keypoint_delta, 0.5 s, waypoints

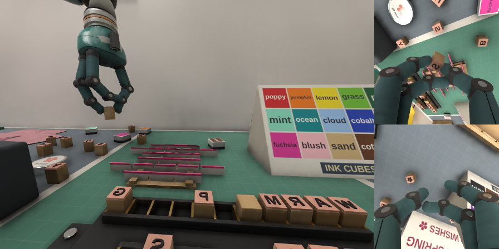R 458 16 228, 0 100 0, -89 0 -45, 7, tips 0 -21 146, 12 20 147, -12 -13 126. L -155 14 279, 13 97 -20, 49 12 86, 0, tips 0 14 145, 12 -15 147, -12 11 127. Base. Camera 125, 0 19 98, 100 0 0

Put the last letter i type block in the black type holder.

R513517549506501497493501505t500499500i500500500m500500502 L615506414455500483426498516t500490496i500509496m500502499 B500500500
